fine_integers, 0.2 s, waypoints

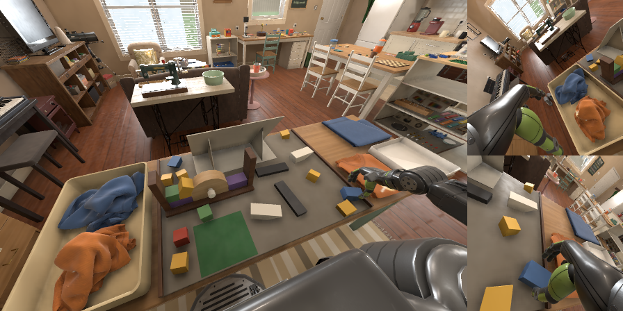R 256 -610 853, 0 0 -100, 89 -45 0, 62, tips 15 8 124, 24 86 126, 7 86 126, -10 40 66, -22 39 60. L 294 414 1196, 0 0 -100, -100 0 0, 96, tips 15 12 123, 23 -106 124, 6 -106 125, -10 -40 66, -21 -39 60. Base. Head -20 45. Camera 95 -28 1385, 67 -24 -71, -34 -94 0
25568,-60975,85335,-26723,-16455,-17,6236,1481,823,12446,2395,8552,12555,659,8567,12558,-978,3997,6606,-2173,3916,5960,29414,41369,119643,-22203,22223,-11,9600,1506,1229,12299,2326,-10553,12429,616,-10616,12530,-973,-4014,6618,-2105,-3888,6000,0,0,0,-3486,7852

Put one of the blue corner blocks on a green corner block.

25506,-60989,84098,-26841,-16365,82,6292,1545,805,12448,2399,8530,12560,657,8544,12566,-982,3997,6618,-2157,3917,5965,29414,41367,119643,-22209,22229,-2,9600,1502,1197,12309,2262,-10565,12424,621,-10618,12530,-979,-4042,6625,-2085,-3886,5997,-2,7,1,-3477,7853
